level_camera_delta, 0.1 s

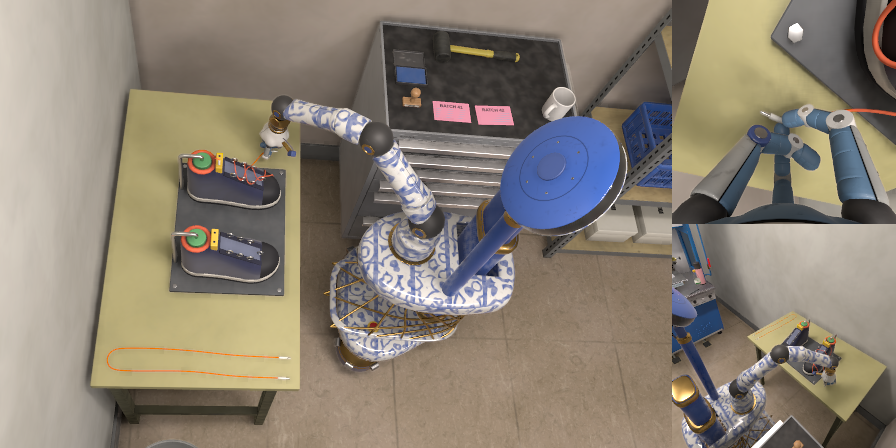R 105 1939 1201, -9 100 -1, -99 -9 -14, 14, tips 0 28 101, 8 2 135, -8 1 135. Base. Camera 1962, 15 89 44, 99 -17 0

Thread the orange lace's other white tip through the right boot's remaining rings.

R490455491502532506487t500500500i489497493m511499494 B500500500
